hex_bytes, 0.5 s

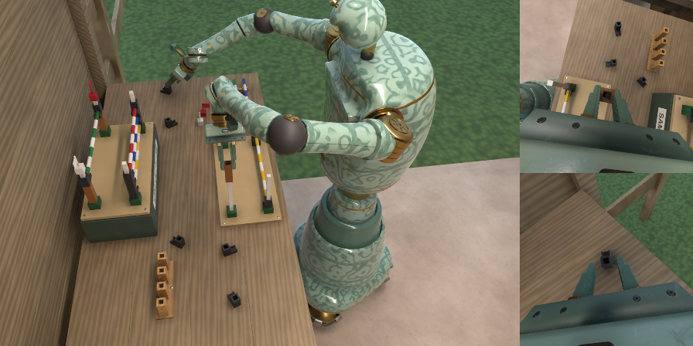R -367 1120 1541, -62 75 24, 36 0 93, 38. L -91 946 894, 7 87 -50, -99 0 -13, 21. Base. Camera 1188, 0 74 67, 100 0 0

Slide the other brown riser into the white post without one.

7F4800813800800800A7E69B802A79800800800E0E800800800
